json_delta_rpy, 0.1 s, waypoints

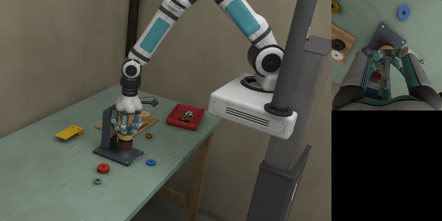R 458 261 117, 0 0 -100, 24 97 0, 21, tips 0 -18 145, 18 -6 145, 11 15 145, -11 15 145, -18 -6 145. Camera -269 1315 789, 43 -80 -41, -85 -52 12

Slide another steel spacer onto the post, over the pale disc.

{"arm": {"position": {"x": 0.0, "y": -0.1, "z": 0.0}, "grip": 0.04, "thumb": {"thumb_x": 0.0, "thumb_y": 2.0, "thumb_z": -0.5}, "index": {"index_x": -2.5, "index_y": 1.0, "index_z": -1.0}, "middle": {"middle_x": -1.0, "middle_y": -2.5, "middle_z": -1.0}, "ring": {"ring_x": 0.5, "ring_y": -2.0, "ring_z": -0.5}, "little": {"little_x": 2.5, "little_y": 0.5, "little_z": -1.0}}}
